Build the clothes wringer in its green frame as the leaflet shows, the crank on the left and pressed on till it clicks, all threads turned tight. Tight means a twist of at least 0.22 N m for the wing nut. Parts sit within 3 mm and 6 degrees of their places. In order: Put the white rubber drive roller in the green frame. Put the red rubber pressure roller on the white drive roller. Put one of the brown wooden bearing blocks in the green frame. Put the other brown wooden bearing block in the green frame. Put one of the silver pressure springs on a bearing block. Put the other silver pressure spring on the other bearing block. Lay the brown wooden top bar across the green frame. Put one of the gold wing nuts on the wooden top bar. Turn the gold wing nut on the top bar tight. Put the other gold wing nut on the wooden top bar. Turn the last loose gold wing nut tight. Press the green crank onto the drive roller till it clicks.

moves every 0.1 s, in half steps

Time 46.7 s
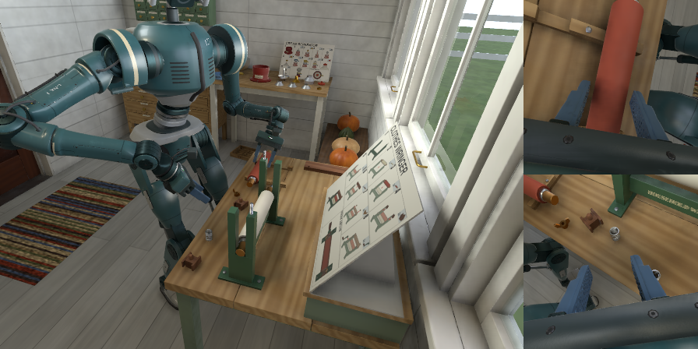C530 R463633439558577529544500410050e360569414 L508651526468586461406479528053e475613602

L489532485
L490526487
L494514492
hold
hold
hold
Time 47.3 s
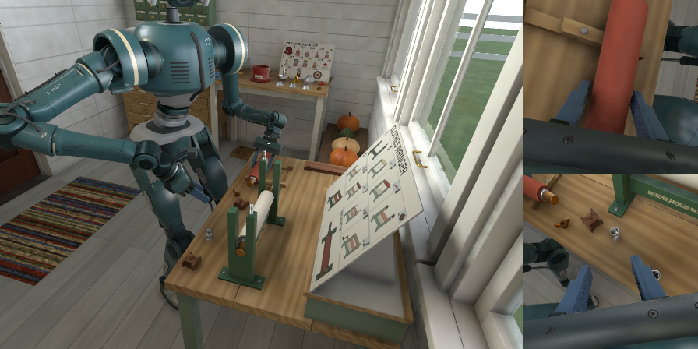C530 R463633439558577529544500410050e360569414 L505657523469586461406479528053e473614601

L502500501500500500460
L500500500500500500460
L500500500500500500460
L501500498500500500460
L501500498500500500490
L500500500500500500490
L500500500500500500490
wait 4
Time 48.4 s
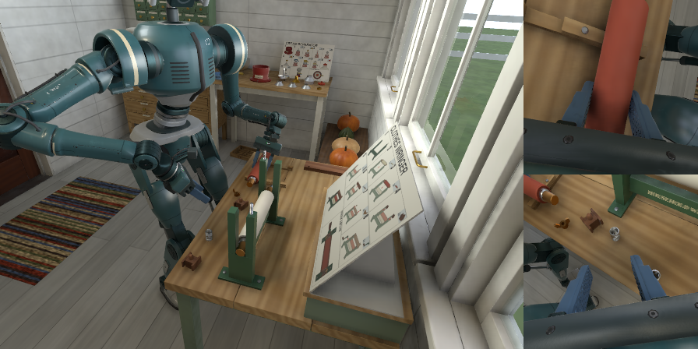C530 R463633439558577529544500410050e360569414 L505657523468586461406479528044e474614601

L500480500e501504496
L500456497e507504495
L500430484e517506488
L497414472e544502487
L494412448e580500486
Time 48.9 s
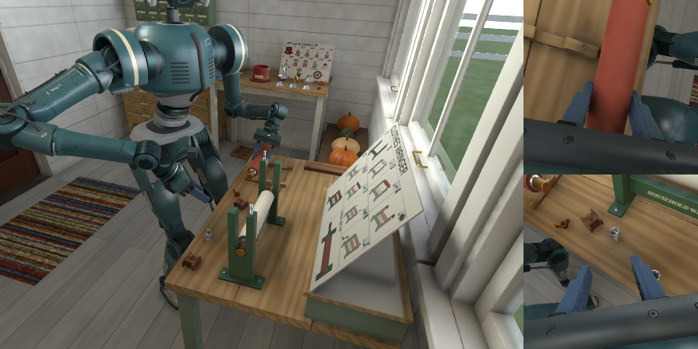C530 R463633439558577529544500410050e360569414 L505644520469587461406479528044e478615599

L489416429e606496476
L488420420e617492459
L490420419e617486444
L488420420e614478431
L488418420e609470419
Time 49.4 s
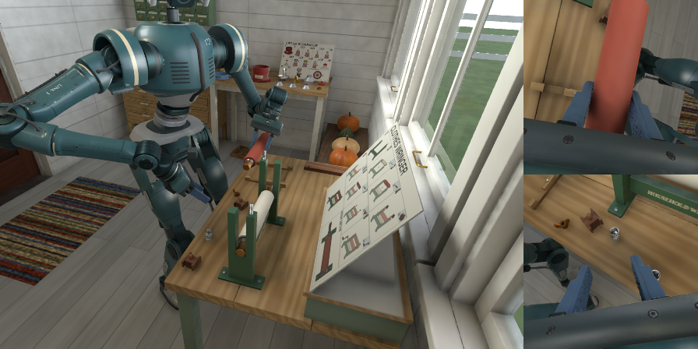C530 R463633439557577529544500410050e360569414 L502624501469587461406479528044e507612586

L488418417e604460409
L488418417e596450403
L488416417e586440403
L488416417e569436399
L489418416e556432398
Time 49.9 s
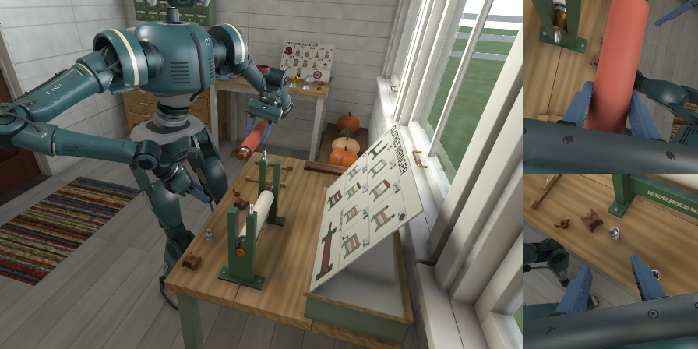C530 R463633439557577529544500410050e360569414 L498604480469587462406479528044e530599560

L488422414e536440394
L490424411e525436398
L492430410e517432408
L497440404
L499450398
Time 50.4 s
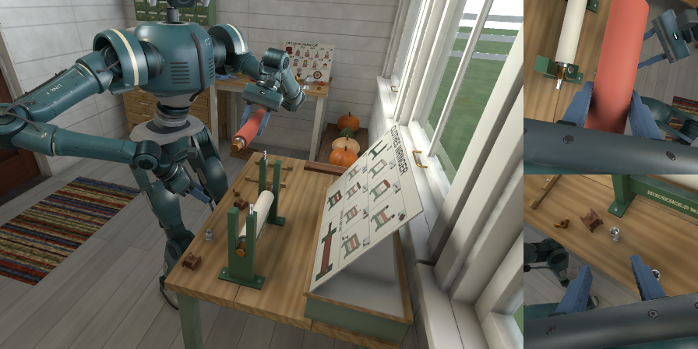C530 R463633439557577529544500410050e360569414 L496586456469587462406478528044e535582534

L506468393
L511488392
R500500500 L517512395
L523530397
L525538404
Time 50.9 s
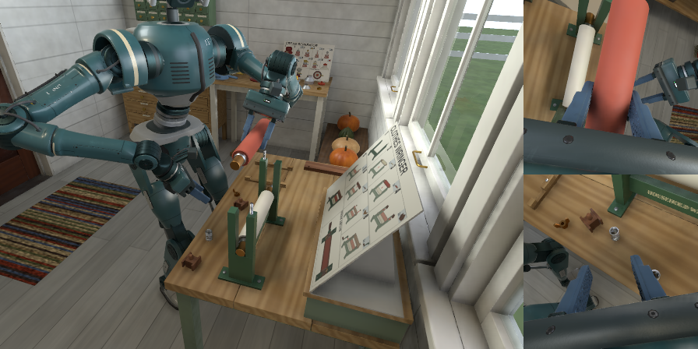C530 R463633438557577529544500410050e360569414 L499586429468587462407478528044e528572515

L525540414
L516538443
L509532474
L504518493498500499500
hold
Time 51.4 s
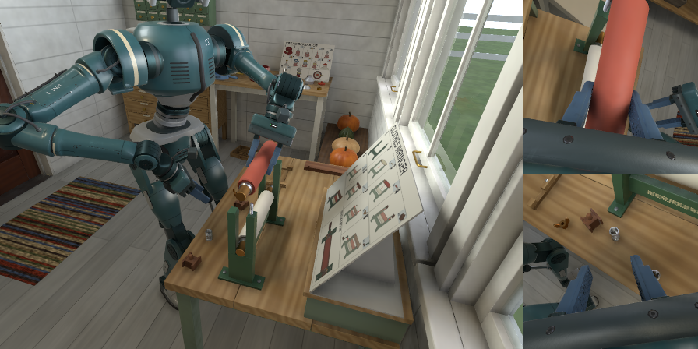C530 R463633438557577529544500410050e360569414 L502596416469587461406479528044e522570508

L500498500
hold
L502500501
L500514503
L499530504
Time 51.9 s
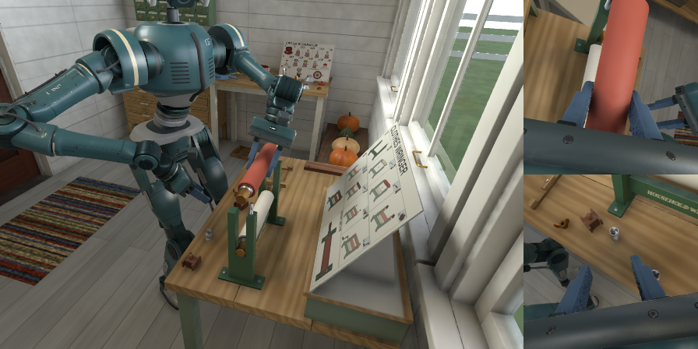C530 R463633438558577529544500410050e360569414 L502598416469587461406479528044e522571509

L499542504
L499544502
L499550502
L500554500e488530505
L502564501
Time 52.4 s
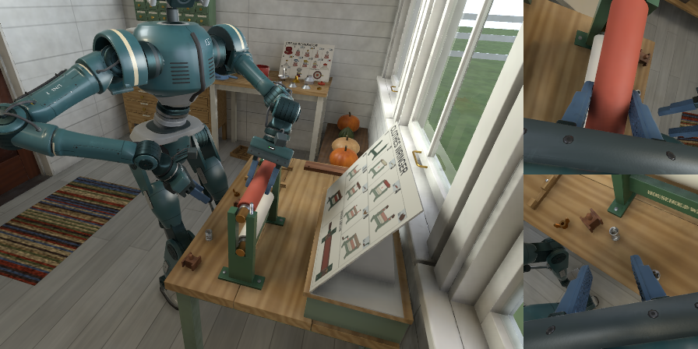C530 R463633438557577529544500410050e360569414 L502612416469587461406479528044e520578511

L500570500
L502562501
L502546501
L502530501
L500520500
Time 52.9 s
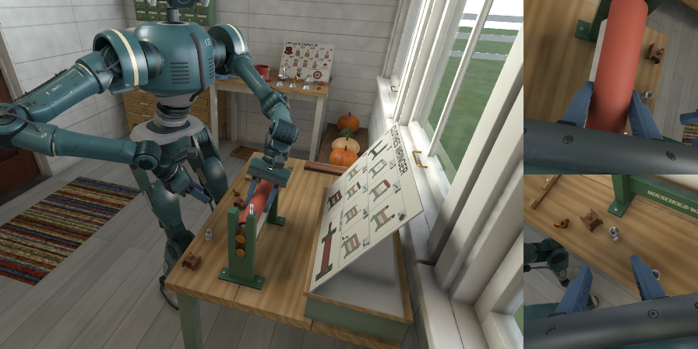C530 R463633438557577529544500410050e360569414 L502626416469587461406479528044e517584512

L502508501
hold
hold
L500498500500500500500
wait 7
L500496500500500500510
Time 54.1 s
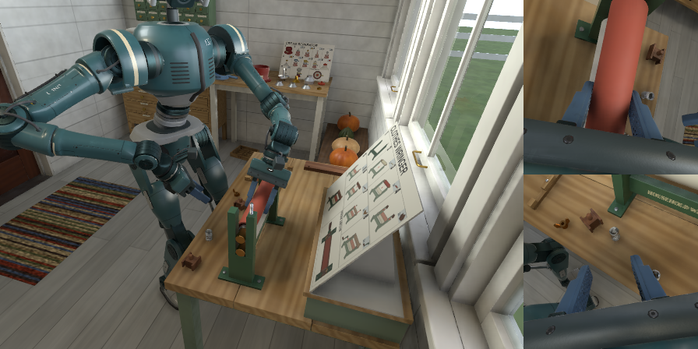C530 R463633438557577529544500410050e360569414 L502626416468586460406479528044e517585513

L500500500500500500507
hold
hold
hold
hold
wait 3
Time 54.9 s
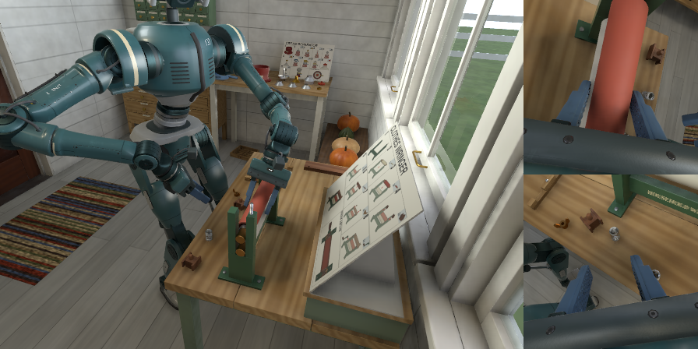C530 R463633438558577529544500410050e360569414 L502626416468586460406479528051e517585513

R512506510497494500503 L506482508501500498500
R528516523497486500500 L514462517
R545526537497474503500 L524440528500500500500
R554532548496468505500 L527428533499500502500
R562536554496464505500 L527422536
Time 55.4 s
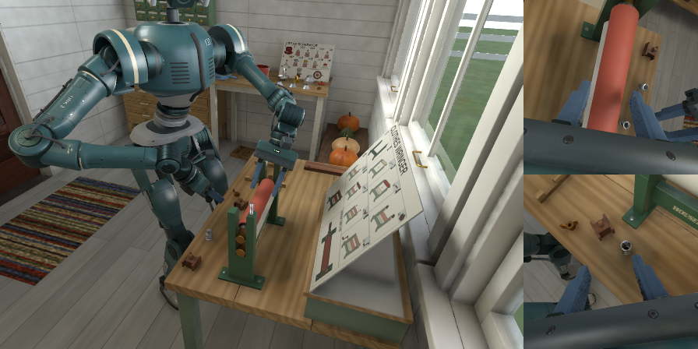C530 R471638446551578536558500419053e371581413 L506615421469586460406479528051e523582517

R562538554496464505500 L529422540
R560534550495466503500 L534424549497494497500
R555530546495468503500 L540432562492488494500
R543524536496476505500 L545448577489482491500e540512580
R526518525497484503500 L551468589488478490500e536522595
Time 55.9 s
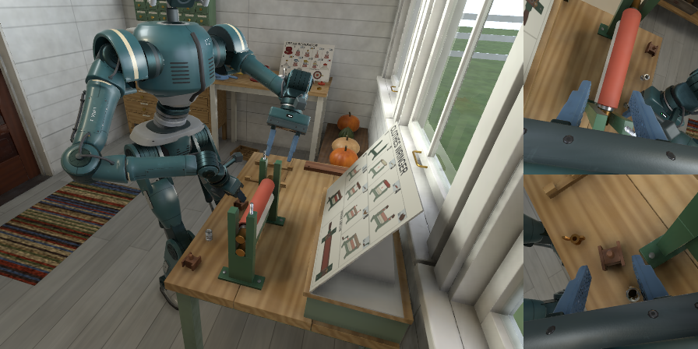C530 R487648459534582547580501440053e394594416 L517596438477584451403485520051e534580530

R512510510 L553494593486474488500e529530610
R505502504 L551518589486474488500e516534615
L544552575488480490500
L537580562492484491500
R500500500500500500500 L530598548494486492500
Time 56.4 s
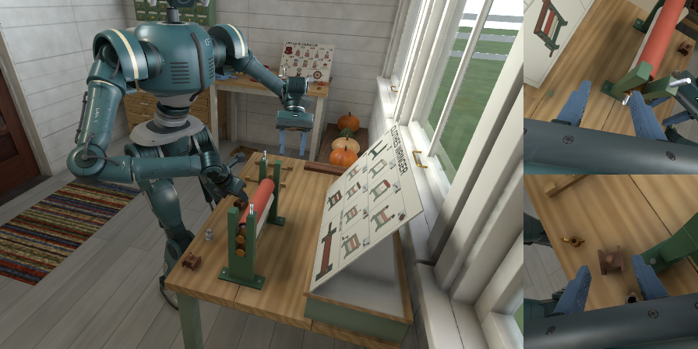C530 R488648460533582547581500442053e397595417 L528605457495580440400495503051e538589558

L526602540494488495500
L520602535494492495500
L517594530495492496500
L512574520497494497500
L507550514
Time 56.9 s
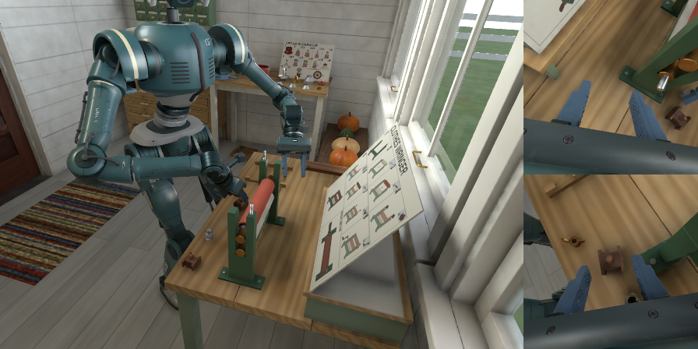C530 R488648460533582547581500442053e397595417 L534630466503577436400499495051e531596574

L504526508500498497500
hold
hold
hold
R503514505
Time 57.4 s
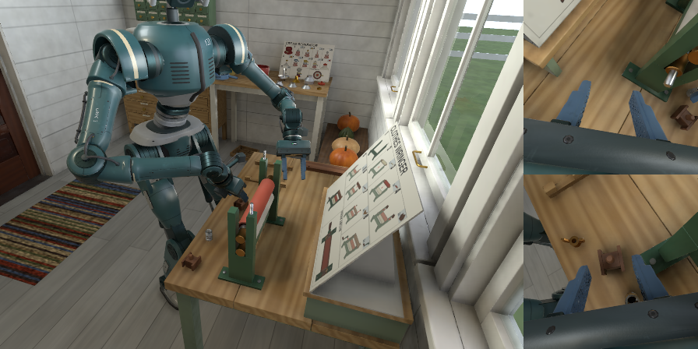C530 R488648460533582547581500442053e397595417 L534632466504577436400500494051e530597576

R507528511
R507536514
R505534512
R505530512
R506522508
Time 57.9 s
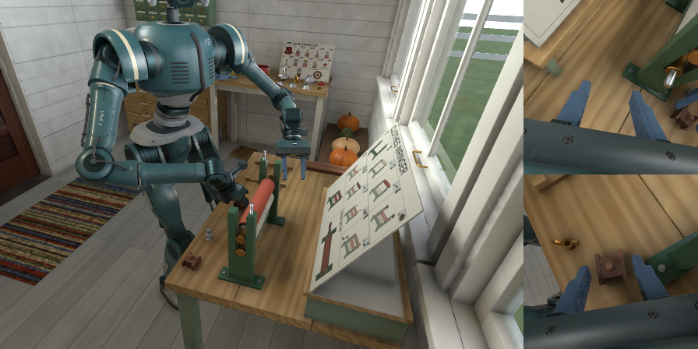C530 R490657463533582547582500442053e400598420 L534632466504577436400500494051e530597576

R505514504
R502504501
hold
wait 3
R500500500500500500460
R500500500500500500460
